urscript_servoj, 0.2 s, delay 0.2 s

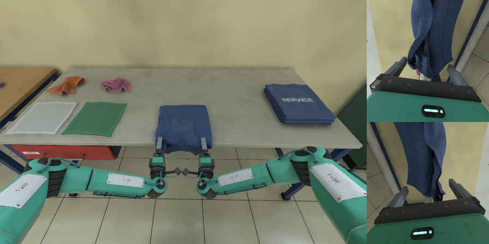R joints 57 23 -119 90 -38 -87 35, 614 -97 793, 100 1 -4, 4 1 100, 110. L joints 52 27 -110 91 -44 -82 32, 617 110 795, 100 -1 -4, -4 -1 -100, 110. Torso joints 683. Base. Head 0 46. Camera 136 0 1475, 69 0 -72, 0 -100 0
servoj([0.9929, 0.4030, -2.0694, 1.5731, -0.6678, -1.5178, 0.6159]) # right
rq_move(0) # right
servoj([0.8994, 0.4698, -1.9235, 1.5837, -0.7663, -1.4380, 0.5657]) # left
rq_move(1) # left
set_torso([0.683])
set_base([0.000, 0.000, 0.0000])
set_head([-0.0016, 0.7989])

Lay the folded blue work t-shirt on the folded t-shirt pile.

servoj([0.9965, 0.4066, -2.0671, 1.5833, -0.6651, -1.5187, 0.6097]) # right
rq_move(21) # right
servoj([0.9016, 0.4730, -1.9223, 1.5911, -0.7639, -1.4385, 0.5610]) # left
rq_move(19) # left
